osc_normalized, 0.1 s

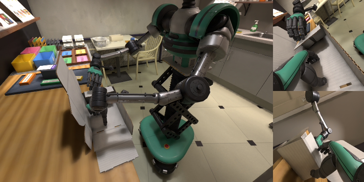R 572 47 908, 41 55 -73, -23 84 50, 71, tips 15 4 124, 21 90 126, 4 90 125, -13 91 122, -28 91 108. L 556 194 837, 2 0 -100, -17 99 -1, 66, tips 16 -7 124, 21 -87 125, 4 -88 125, -13 -88 122, -27 -90 109. Base. Camera 543 657 1291, -27 -78 -57, -94 33 0

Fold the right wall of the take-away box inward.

[0.009, 0.006, -0.016, -0.082, -0.048, -0.021, -0.31, 0.000, 0.029, 0.000, -0.002, -0.007, -0.001, 0.000, 0.000, 0.000, 0.000, -0.007, 0.000, 0.000, -0.006, 0.003, 0.000, 0.000, 0.000, 0.000, 0.000, 0.000, -0.06, -0.003, 0.001, 0.006, 0.000, 0.000, 0.000, 0.000, 0.000, 0.000, 0.000, 0.000, 0.000, 0.000, 0.000, 0.000, 0.000, 0.000, 0.000]
